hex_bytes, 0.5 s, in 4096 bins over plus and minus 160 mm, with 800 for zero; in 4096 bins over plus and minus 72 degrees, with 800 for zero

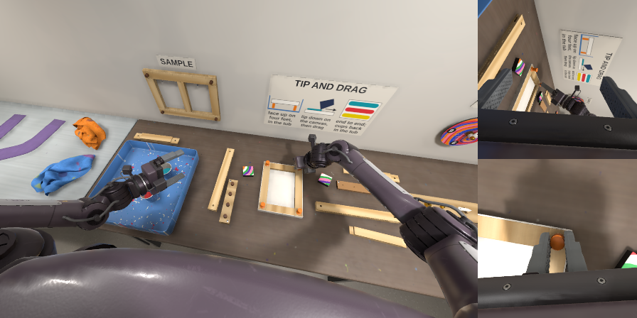R 277 720 460, -3 92 39, 100 0 7, 17. L -207 564 364, 69 26 67, 18 -97 18, 110. Base. Camera 766, 0 82 57, 100 0 0

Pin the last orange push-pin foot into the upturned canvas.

79D7FF8CD800800800FFF7FD8017F8800800800000800800800
